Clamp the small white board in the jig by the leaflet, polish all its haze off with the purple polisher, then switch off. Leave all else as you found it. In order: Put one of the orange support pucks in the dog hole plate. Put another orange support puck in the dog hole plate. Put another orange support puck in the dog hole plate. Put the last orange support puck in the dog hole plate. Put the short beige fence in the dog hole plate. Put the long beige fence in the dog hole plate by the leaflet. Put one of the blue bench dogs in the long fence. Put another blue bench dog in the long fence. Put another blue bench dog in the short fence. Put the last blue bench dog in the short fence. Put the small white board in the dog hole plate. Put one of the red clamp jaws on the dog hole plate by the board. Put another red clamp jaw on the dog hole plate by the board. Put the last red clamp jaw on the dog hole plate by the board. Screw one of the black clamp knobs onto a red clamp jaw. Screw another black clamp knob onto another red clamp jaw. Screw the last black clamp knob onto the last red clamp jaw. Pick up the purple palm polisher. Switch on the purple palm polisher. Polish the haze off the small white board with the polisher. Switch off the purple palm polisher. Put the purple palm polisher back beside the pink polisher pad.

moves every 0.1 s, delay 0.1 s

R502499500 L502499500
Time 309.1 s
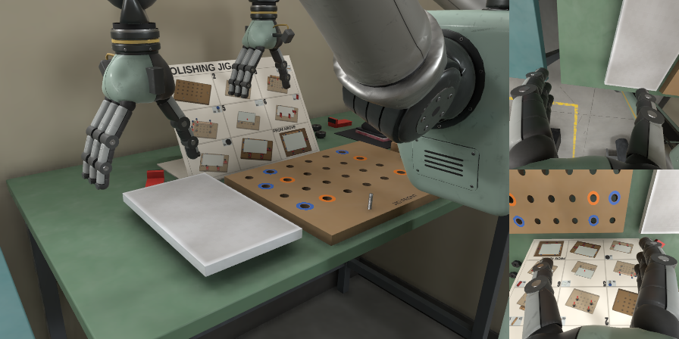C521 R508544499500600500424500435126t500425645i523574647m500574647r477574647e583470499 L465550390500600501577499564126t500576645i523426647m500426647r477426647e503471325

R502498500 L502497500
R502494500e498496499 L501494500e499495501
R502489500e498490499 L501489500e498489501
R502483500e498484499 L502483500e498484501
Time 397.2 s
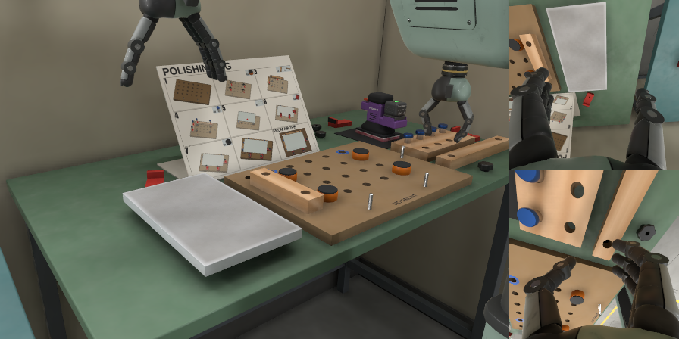C521 R638579526499600500581500442055t500462645i523536647m500535646r477536646e688468486 L471525424500600500411500455126t500576645i523426647m500426647r477426647e444442358

R555505532500516500500
R549504529501515499500
R541503523501512499500
R531502517501509500500
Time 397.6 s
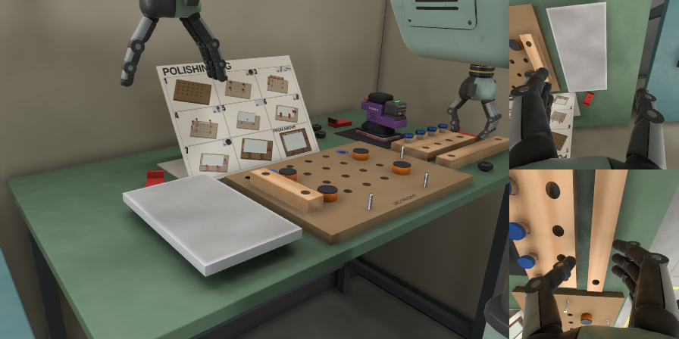C521 R658581537500600500568500427055t500462645i523536647m500535646r477536646e691469483 L471525424500600500411500455126t500576645i523426647m500426647r477426647e444442358

R524502513500507500500
R515501508500505499500
R506499503
R501499500
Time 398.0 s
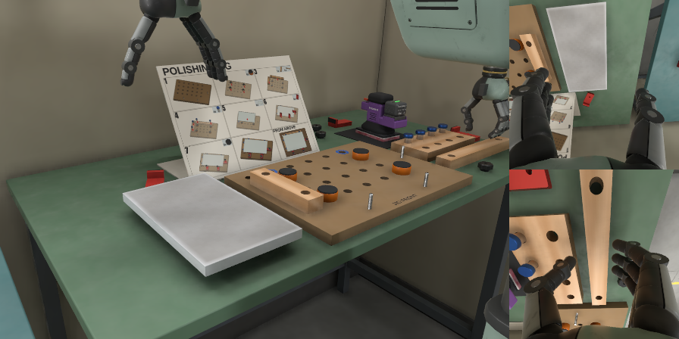C521 R667582543500600499561500421055t500462645i523536647m500535646r477536646e690470484 L471525424500600500411500455126t500576645i523426647m500426647r477426647e444442358

R500499499501500500500
hold
hold
hold
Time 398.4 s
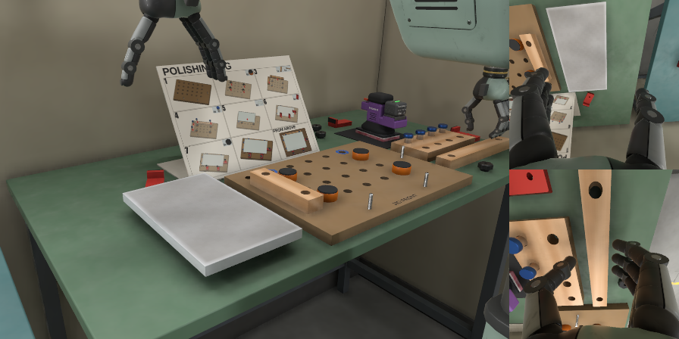C521 R667582543500600500561500421055t500462645i523536647m500535646r477536646e691470484 L471525424500600500411500455126t500576645i523426647m500426647r477426647e444442358

hold
hold
R498499498
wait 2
R499500498
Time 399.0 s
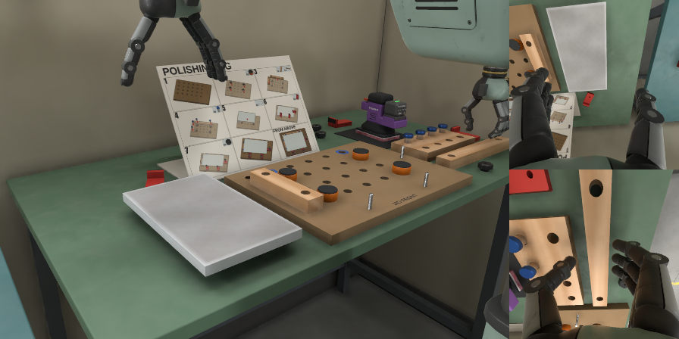C521 R667582543500600500561500421055t500462645i523536647m500535646r477536646e690470484 L471525424500600500411500455126t500576645i523426647m500426647r477426647e444442358

R495504493500501500500
R489510488
R487513485500502500500
R487514486
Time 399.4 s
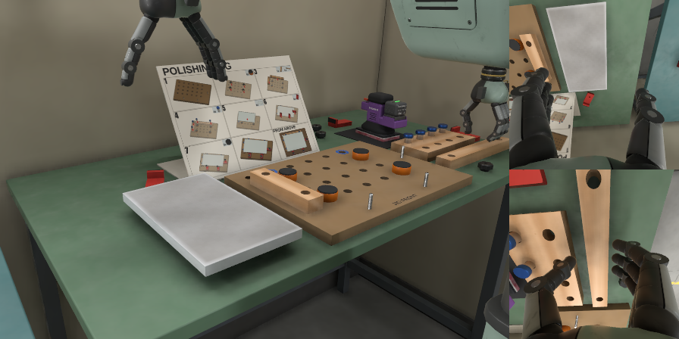C521 R664585539500600500560500420055t500462645i523536647m500535646r477536646e690471484 L471525424500600500411500455126t500576645i523426647m500426647r477426647e444442358

R492516490500501500500
R496515495
R499514498
R500511499
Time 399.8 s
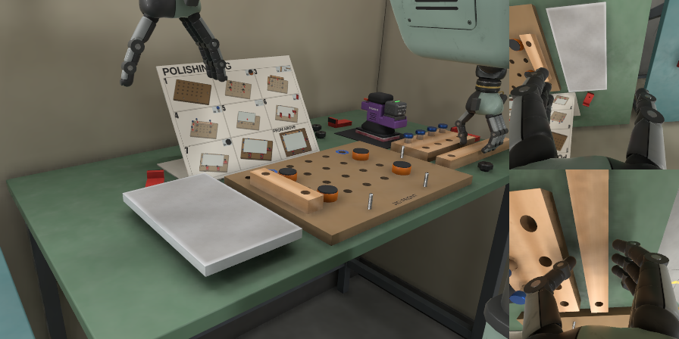C521 R660592536500600500559500419055t500462645i523536647m500535646r477536646e689473485 L471525424500600500411500455126t500576645i523426647m500426647r477426647e444442358

R501505499
hold
hold
Rt500502500i500498500m500498500r500499500
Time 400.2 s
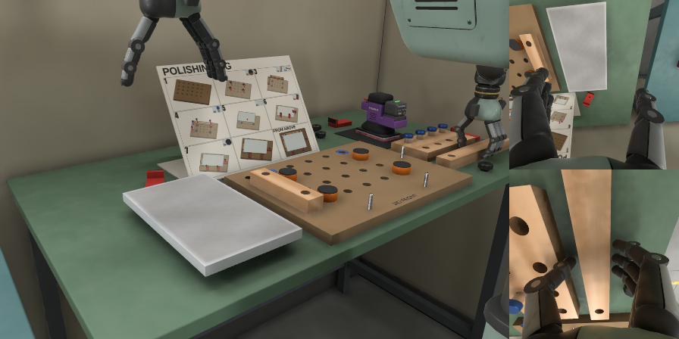C521 R661594536500600500559500419055t500463645i523536647m500535646r477536646e688474485 L471525424500600500411500455126t500576645i523426647m500426647r477426647e444442358

Rt500505500i500495500m500495500r500495500
Rt500508500i500491500m500492500r500492500
Rt500511500i500489500m500489500r500489500
Rt500502500i500498500m500499500r500499500
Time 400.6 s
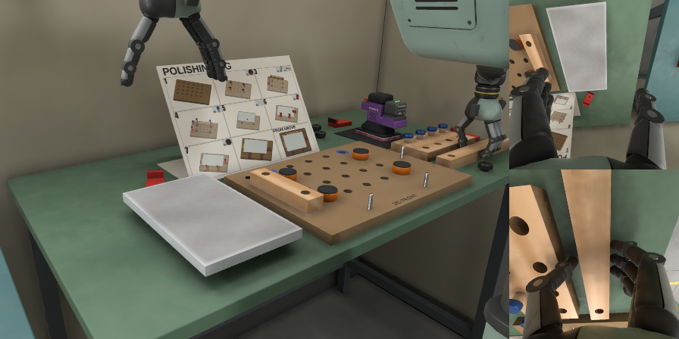C521 R661594536500600500559500419043t500469645i523529647m500529647r477529646e688474485 L471525424500600500411500455126t500576645i523426647m500426647r477426647e444442358

R499499499t500510498i500496499m500496499r500496499
Rt500520493i500491497m500491497r500492498
Rt500528489i500486495m500485496r500486496
Rt500525490i500486496
Rt500527490i500483496m500483496r500484496
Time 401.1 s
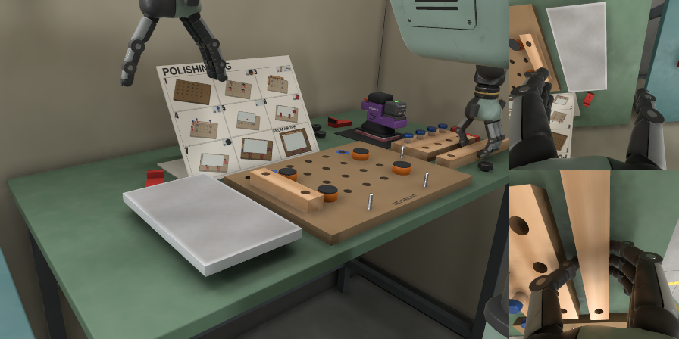C521 R661594536500600500559500419037t500473644i523527646m500528646r477528646e688474485 L471525424500600500411500455126t500576645i523426647m500426647r477426647e444442358

hold
hold
R500481499i500483495
R498464498
R486457496
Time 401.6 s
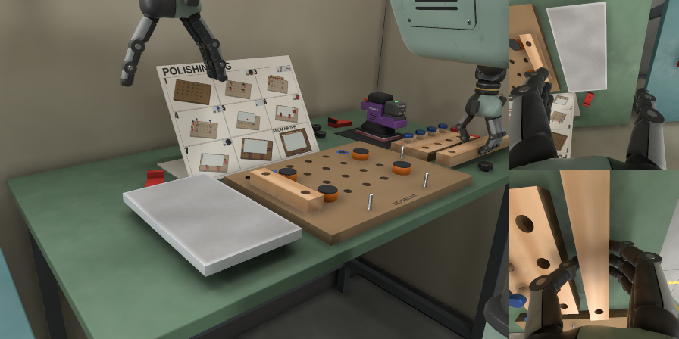C521 R660587536500600500559500419037t500472644i523527647m500527646r477527646e691472483 L471525425500600499411500455126t500576645i523426647m500426647r477426647e444442358

R471460492
R454474490
R442490488
R436498486e470497525
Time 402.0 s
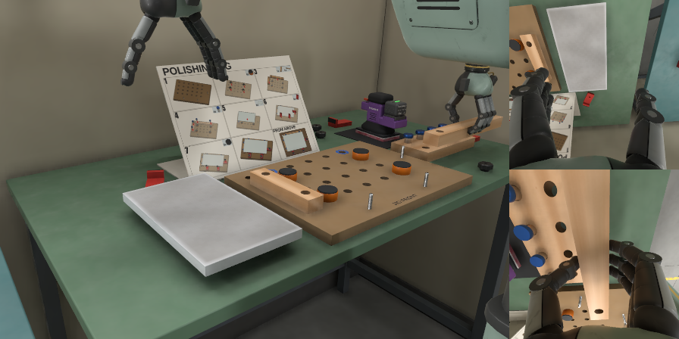C521 R642577532500600500559500419037t500472644i523527646m500527646r477527646e688469486 L471524424500600500411500455126t500576645i523426647m500426647r477426647e444442358

R438498486e466497525
R437497486e462500526
R439498485e459500524
R439498485500499500500
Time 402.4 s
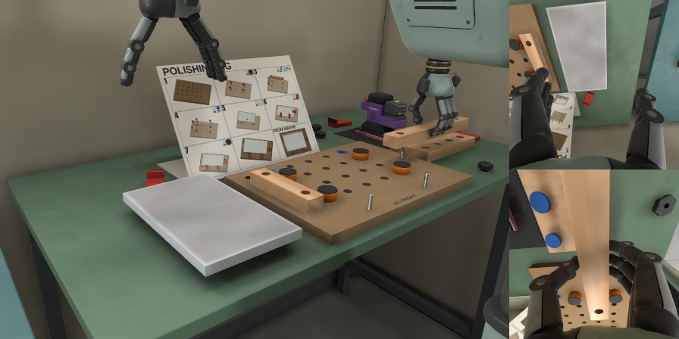C521 R615577527500600500559500419037t500472644i523527646m500527646r477527646e672469497 L471525424500600499411500455126t500576645i523426647m500426647r477426647e444442358

R439498487
R439499486
R438498486500500501500
R440498486
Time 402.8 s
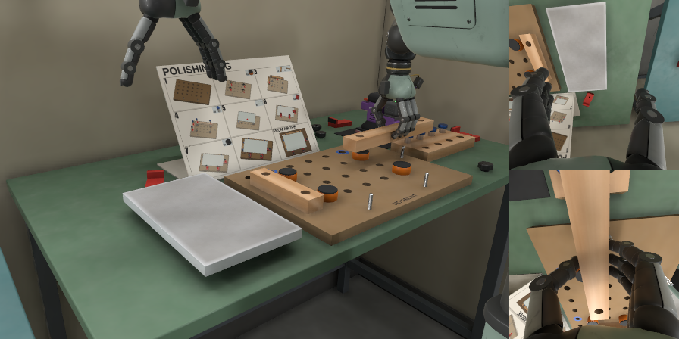C521 R588577521500600500560500420037t500472644i523527646m500527646r477527646e651471504 L471525424500600500411500455126t500576645i523426647m500426647r477426647e444441358

R440498486e444502508
R438498486
R438497486
R440498486
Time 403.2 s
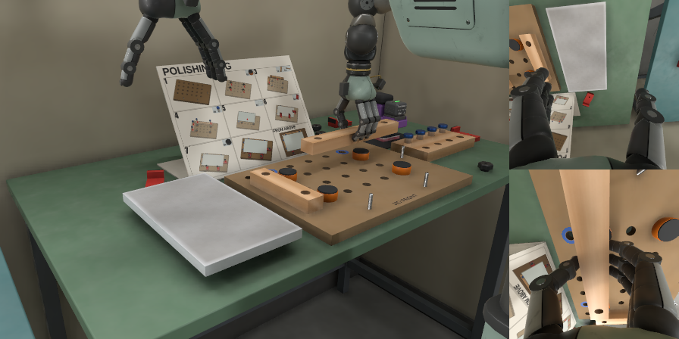C521 R558577515500600500560500420037t500472644i523527646m500527646r477527646e627472506 L470525424500600500411500455126t500576645i523426647m500426647r477426647e444442357

R444500487
R455506489
R467512492
R485516496
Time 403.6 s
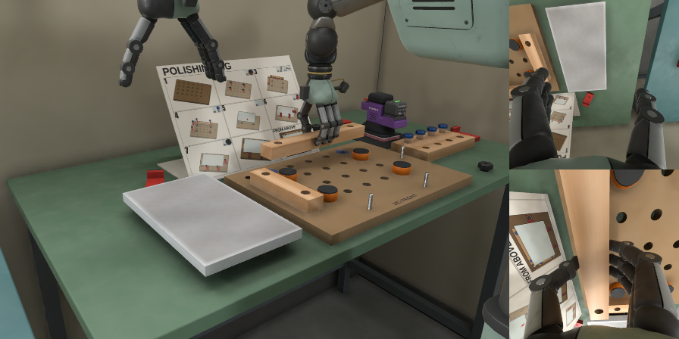C521 R539581511500600500560500420037t500472644i523527646m500527646r477527646e607476502 L470525424500600500411500455126t500576645i523426647m500426647r477426647e444442357

R495517498
R501511500
R502504500
hold
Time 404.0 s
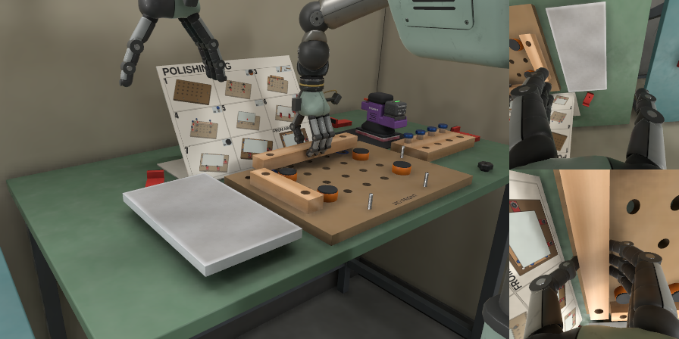C521 R539586511500600500560500420037t500472644i523527646m500527646r477527646e604480501 L471525424500600500411500455126t500576645i523426647m500426647r477426647e444442357

hold
hold
hold
R503499500
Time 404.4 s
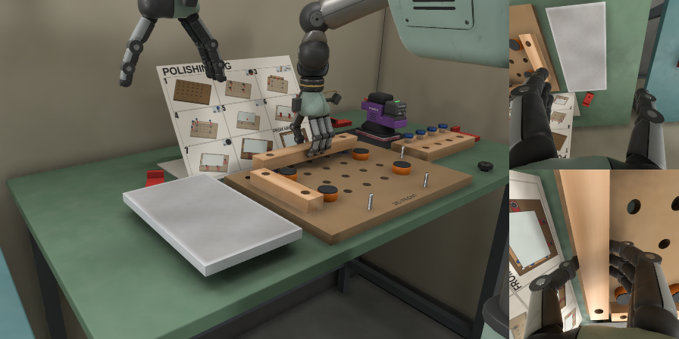C521 R539586511500600500560500420037t500472644i523527646m500527646r477527646e604480501 L470525424500600500411500455126t500576645i523426647m500426647r477426647e444442357

hold
R503498500
hold
hold
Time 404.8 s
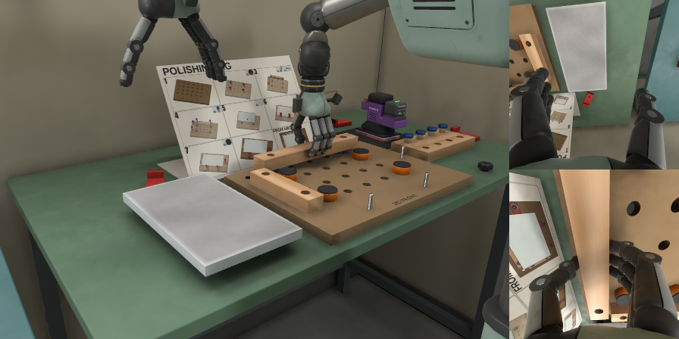C521 R539586511500600500560500420037t500472644i523527646m500527646r477527646e605480501 L470525424500600500411500455126t500576645i523426647m500426647r477426647e444442357

hold
R501502499
R502505500
R502505500
R502503500499500500500
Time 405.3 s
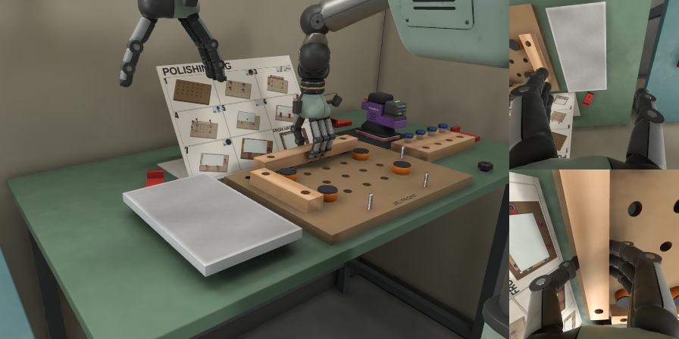C521 R539588511500600500560500420037t500472644i523527646m500527646r477527646e604481501 L470525424500600500411500455126t500576645i523426647m500426647r477426647e444442357

R501502499
R501501499
R501500499
R502500499
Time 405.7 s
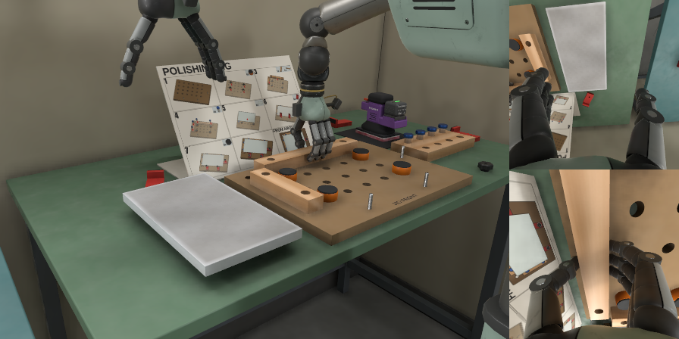C521 R539589511500600499560499420037t500472644i523527646m500527646r477527646e604482501 L470525424500600500411500455126t500576645i523426647m500426647r477426647e444442357

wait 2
R501498500
hold
R501499499t500521493i500488497m500487497r500488497
Rt500507498i500496499m500496499r500496499
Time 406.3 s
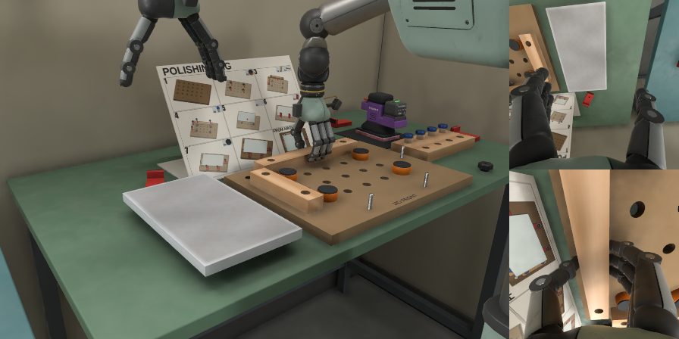C521 R539589511500600499560499420040t500470644i523528647m500528646r477528646e604482501 L470525424500600500411500455126t500576645i523426647m500426647r477426647e444442357

Rt500499500i500501500m500501500r500501500
hold
Ri500501500m500501500r500501500
Rt500500499i500501500m500501500r500501500
Rt500498500i500503500m500503500r500503500
Rt500493500i500508500m500507500r500507500
Rt500491501i500507500
Rt500494501
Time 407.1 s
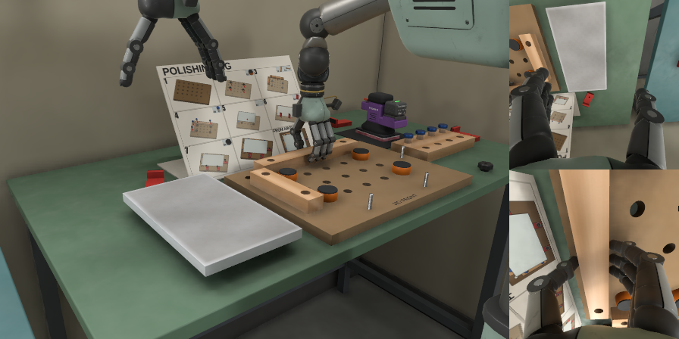C521 R539589511500600499560499420048t500467644i523533647m500532647r477532646e604482501 L470525424500600500411500455126t500576645i523426647m500426647r477426647e444442357

hold
hold
R502497500t500502500i500498500m500498500r500499500
R502483500501501500500t500505500i500495500m500495500r500496500
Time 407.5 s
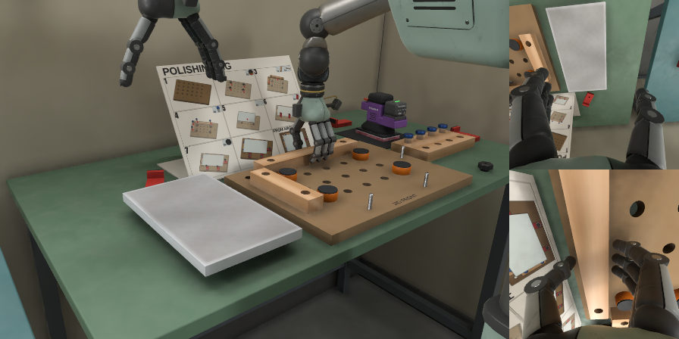C521 R539589511500600499560499420055t500462645i523536647m500535646r477535646e604482501 L470525424500600500411500455126t500576645i523426647m500426647r477426647e444442357

R503467500501503500500
R512458504500509500500t500505500i500495500m500495500r500496500e515473507
R523458510500515500500t500505500i500496500m500496500r500496500e521467509
R539474519500517500500t500503499i500498500m500499500r500499500e533478510
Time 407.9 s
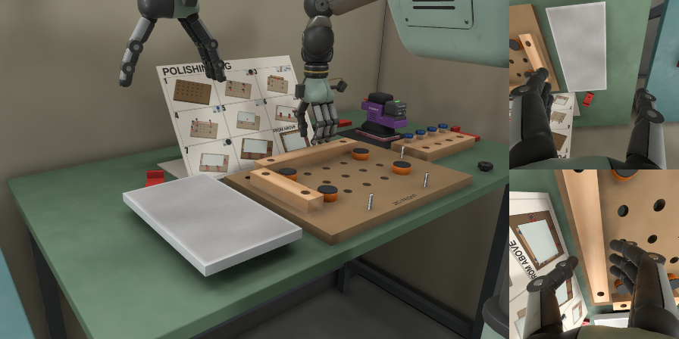C521 R546571515500600500546501411044t500468645i523530647m500529647r477531646e611470504 L470525424500600500411500455126t500576645i523426647m500426647r477426647e444442357

R551491524499517500500t500512497i500494499m500494499r500494499e543492508
R556500527499516500500t500502500i500499500m500499500r500498500
R557500528500516500500t500506499i500496499m500496499r500497500
R555500526500516500500t500497502i500501501m500501501r500500501
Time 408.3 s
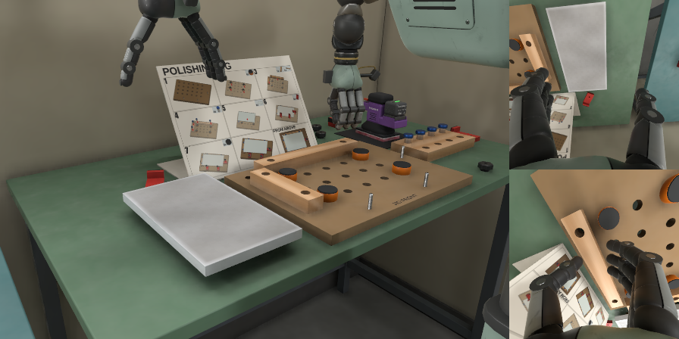C521 R567571525500600500526500403036t500473644i523527646m500527646r477528646e631468506 L471525424500600500411500455126t500576645i523426647m500426647r477426647e444442357

R555499526500516500500t500497501
R556500526500516500500
R555500525500515499500i500501500m500501500
R554502525500515499500e528499495
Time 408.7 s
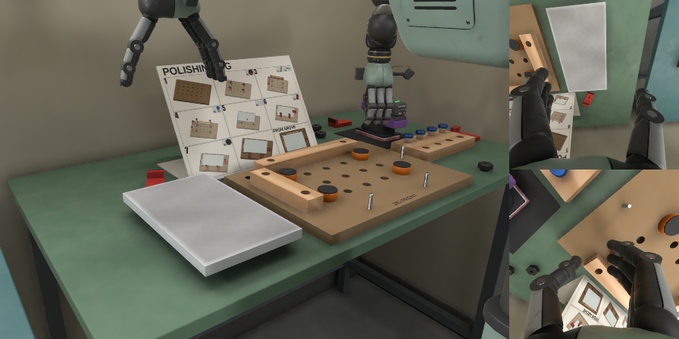C521 R593571538500600500499500400040t500471645i523528647m500528647r477528647e650469505 L471525424500600500411500455126t500576645i523426647m500426647r477426647e444442357

R551504524501515500500e526499495
R544505521501513500500
R536506516500510500500
R526504512500507500500
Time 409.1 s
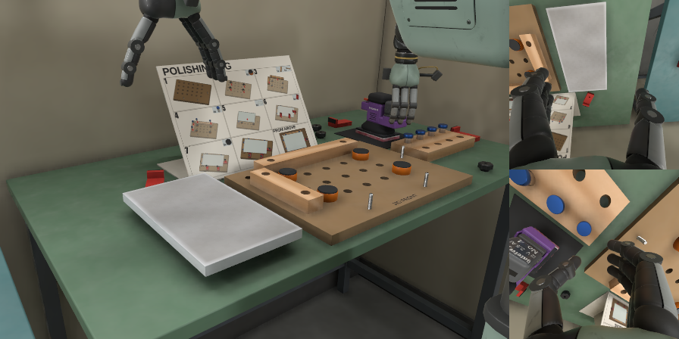C521 R611574547500600500482500402040t500470645i523528647m500528647r477528647e660469502 L471525424500600500411500455126t500576645i523426647m500426647r477426647e444442357

R518503509501505500500
R510501505501504500500
R505500501
hold
